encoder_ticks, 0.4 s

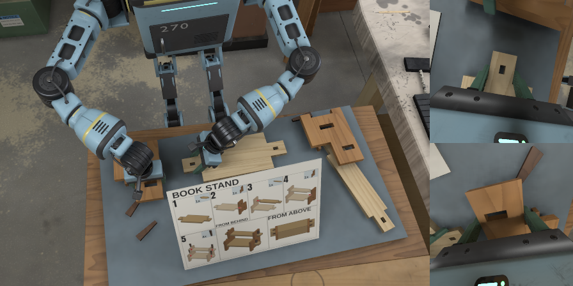R joints 103 36 -98 81 89 -79 48, 545 -225 57, -6 0 -100, -4 -100 0, 85. L joints 95 15 -95 80 91 -52 -28, 502 -64 40, 0 -50 -87, -100 0 0, 50. Torso joints 459. Base. Camera 1063 -107 1227, -46 9 -88, 20 98 0
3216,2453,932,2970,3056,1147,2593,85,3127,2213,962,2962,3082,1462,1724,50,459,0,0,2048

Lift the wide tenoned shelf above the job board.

3228,2460,940,2983,3062,1131,2597,75,3124,2222,970,2970,3086,1467,1719,40,459,0,0,2048
